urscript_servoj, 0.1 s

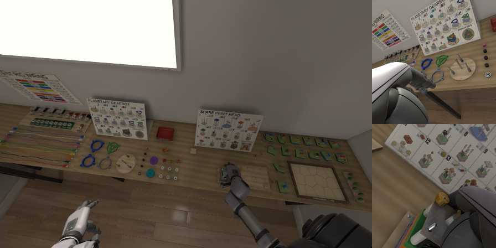R joints -32 5 95 -31 -37 59, 259 -353 50, 0 0 -100, 82 -57 0, 76, tips 15 1 124, 25 93 125, 5 92 125, -15 92 122, -37 91 108. L joints -19 19 133 11 -76 14, 369 320 271, 0 0 -100, -100 0 0, 96, tips 15 12 123, 26 -105 124, 5 -106 125, -16 -106 122, -40 -102 103. Torso joints 762. Base. Head -28 58. Camera 221 -32 961, 47 -25 -85, -47 -88 0
servoj([-0.5546, 0.0885, 1.6625, -0.5361, -0.6520, 1.0297]) # right
rq_move(53) # right
set_thumb([0.015, 0.001, 0.124]) # right
set_index([0.025, 0.093, 0.125]) # right
set_middle([0.005, 0.092, 0.125]) # right
set_ring([-0.015, 0.092, 0.122]) # right
set_little([-0.037, 0.091, 0.108]) # right
servoj([-0.3322, 0.3367, 2.3283, 0.1913, -1.3281, 0.2360]) # left
rq_move(0) # left
set_thumb([0.015, 0.012, 0.123]) # left
set_index([0.026, -0.105, 0.124]) # left
set_middle([0.005, -0.106, 0.125]) # left
set_ring([-0.016, -0.106, 0.122]) # left
set_little([-0.040, -0.102, 0.103]) # left
set_torso([0.762])
set_base([0.000, 0.000, 0.0000])
set_head([-0.4879, 1.0125])

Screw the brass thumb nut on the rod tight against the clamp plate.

servoj([-0.5737, 0.0914, 1.7297, -0.5057, -0.6949, 0.9942]) # right
rq_move(54) # right
set_thumb([0.016, 0.001, 0.124]) # right
set_index([0.025, 0.092, 0.125]) # right
set_little([-0.038, 0.091, 0.109]) # right
